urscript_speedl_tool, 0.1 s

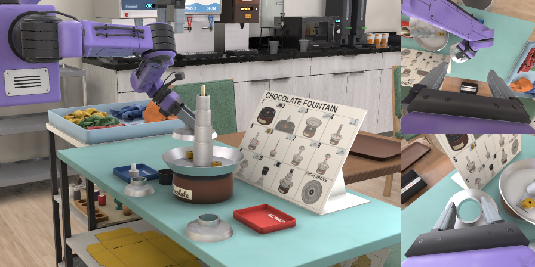R -18 368 1734, 76 64 -7, -9 0 -100, 58. L -93 75 1748, 0 100 0, -53 0 85, 94. Base. Camera 537, 0 23 97, 100 0 0

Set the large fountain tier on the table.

speedl(in_tool([-0.161, -0.019, 0.134, 0.00, 0.00, 0.00]), a=5) # right
rq_move(128) # right
speedl(in_tool([0.000, 0.000, 0.000, 0.00, 0.00, 0.00]), a=5) # left
rq_move(0) # left
set_base([0.000, 0.000, 0.00])
